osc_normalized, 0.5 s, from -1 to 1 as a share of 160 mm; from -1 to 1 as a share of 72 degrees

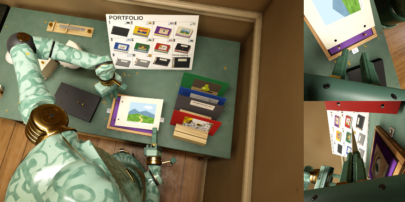R 340 108 875, 60 80 -4, 16 -17 -97, 1. L 263 335 918, -17 -29 -94, -97 -12 21, 24. Base. Camera 212 -58 2019, 17 24 -96, 82 -58 0

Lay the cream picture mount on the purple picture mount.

[-0.113, 0.111, -0.050, -0.001, -0.002, -0.006, 1.00, 0.000, 0.000, 0.000, 0.000, 0.000, 0.000, 0.56, 0.000, 0.000, 0.000]
